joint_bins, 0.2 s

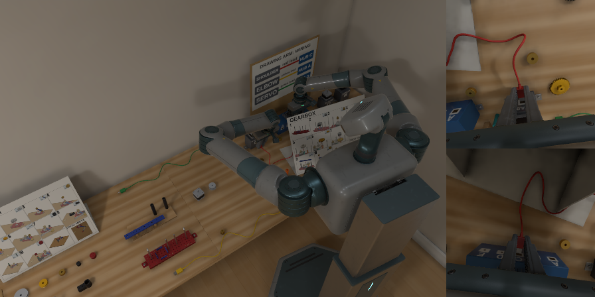R joints 87 29 -107 80 -87 74 -138, 671 -194 46, -7 -1 -100, -14 99 0, 16. L joints 83 22 -103 101 63 -76 94, 632 59 49, 28 4 -96, -14 99 0, 16. Torso joints 728. Base. Camera -453 663 1435, 62 -23 -75, -41 -91 -6

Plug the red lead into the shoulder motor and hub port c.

128 125 128 123 128 129 126 0 128 128 129 125 129 129 125 0 128 128 128 128
